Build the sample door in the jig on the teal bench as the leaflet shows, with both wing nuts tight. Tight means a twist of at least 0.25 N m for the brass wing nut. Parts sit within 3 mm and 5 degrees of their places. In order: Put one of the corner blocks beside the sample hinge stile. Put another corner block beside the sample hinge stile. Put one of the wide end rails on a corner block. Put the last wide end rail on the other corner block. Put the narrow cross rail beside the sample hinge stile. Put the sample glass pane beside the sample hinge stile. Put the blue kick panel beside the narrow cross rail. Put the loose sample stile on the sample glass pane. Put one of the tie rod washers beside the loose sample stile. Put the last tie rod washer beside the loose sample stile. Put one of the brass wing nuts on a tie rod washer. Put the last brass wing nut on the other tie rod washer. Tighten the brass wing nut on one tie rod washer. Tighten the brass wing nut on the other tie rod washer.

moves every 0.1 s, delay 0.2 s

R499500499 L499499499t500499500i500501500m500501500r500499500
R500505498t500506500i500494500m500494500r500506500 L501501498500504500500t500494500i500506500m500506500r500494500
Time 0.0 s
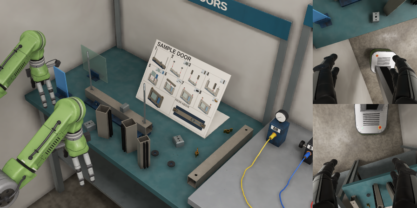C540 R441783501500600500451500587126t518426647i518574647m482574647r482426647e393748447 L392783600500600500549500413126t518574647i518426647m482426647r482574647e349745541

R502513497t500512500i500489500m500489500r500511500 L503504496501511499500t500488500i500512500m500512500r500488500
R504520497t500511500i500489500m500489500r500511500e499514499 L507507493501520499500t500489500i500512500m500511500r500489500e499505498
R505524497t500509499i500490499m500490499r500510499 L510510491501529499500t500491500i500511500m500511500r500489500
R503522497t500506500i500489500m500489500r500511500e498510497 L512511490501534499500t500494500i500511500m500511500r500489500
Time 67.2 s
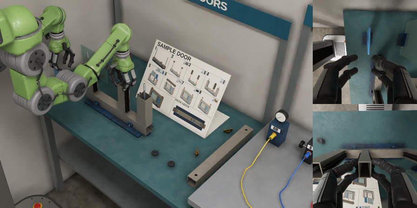C540 R473785624499600499426500567033t518476646i518525646m482524646r482475646e429743564 L407788665500600499568500574025t518521646i518480645m482480645r482520645e352745615

R528461498501500500500t500488500i500512500 L529503549t500497499i500504499m500504499r500496499
R538465495 L528504550t500501501i500498501m500498501r500502501
R544474490r500497500e524464505 L526505549e517495522
R544482485t500499501r500498501 L524505547501500499500e528484537
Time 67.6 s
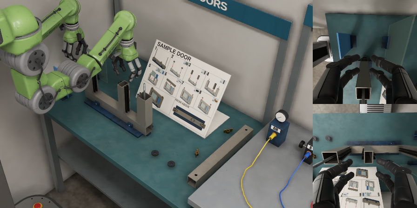C540 R481772623499600500426499567061t518461646i518538646m482538646r482462646e436732567 L418789683500600499568501573022t518519646i518481646m482481646r482519646e366741632

R538488482499500500500 L521505541
R531492483 L517504533501500500500
R522494487 L511506522
R513497490 L506506513
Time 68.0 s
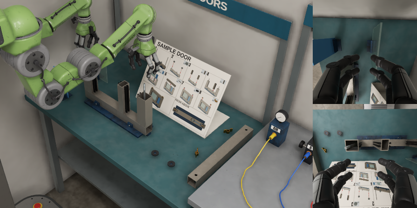C540 R499765618498600499426499567065t518459647i518540646m482540646r482459647e446722567 L428792702499600498568502574026t518521647i518479647m482479647r482521647e377732646

R506497494 L502504506
hold
hold
hold
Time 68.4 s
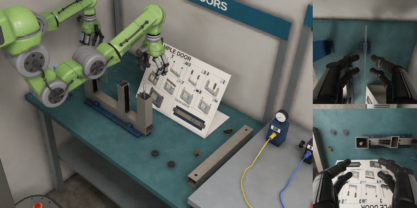C540 R504764615499600499426499567064t518459647i518540646m482540646r482459647e448721566 L431794707500600500568501573026t518521647i518479647m482479647r482521647e379730649

hold
hold
L499510498t500495500i500505500m500505500r500495500
L499519498
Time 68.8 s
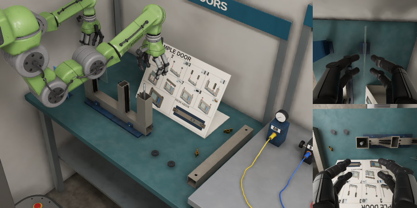C540 R504764615499600499426500567064t518459647i518540646m482540646r482459647e448721566 L431794707500600500568500573026t518521647i518479647m482479647r482521647e379730649

L499522498t500495500i500505500m500505500r500495500
L499517499t500495500i500505500m500505500r500495500
L499513499t500495500i500505500m500505500r500495500
L499508499t500495500i500505500m500505500r500495500
